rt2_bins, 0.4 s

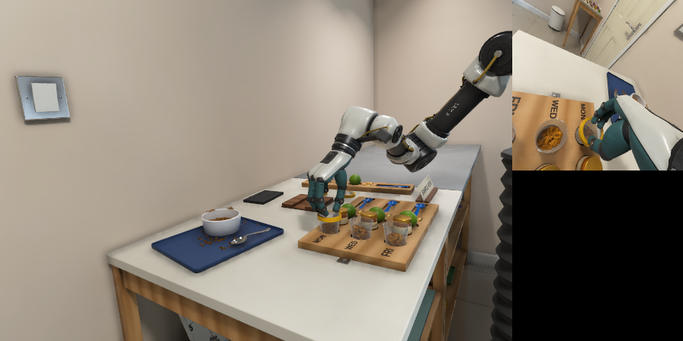R 439 -373 73, 0 0 -100, 98 -18 0, 20, tips 15 29 123, 24 64 124, 6 63 124, -10 40 61, -21 40 55. Base. Camera 970 153 316, -53 -83 -18, -84 54 -7

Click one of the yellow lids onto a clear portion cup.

0 129 128 146 128 128 128 83 128 106 129 128 148 129 128 147 129 128 128 130 127 128 130 128 128 128
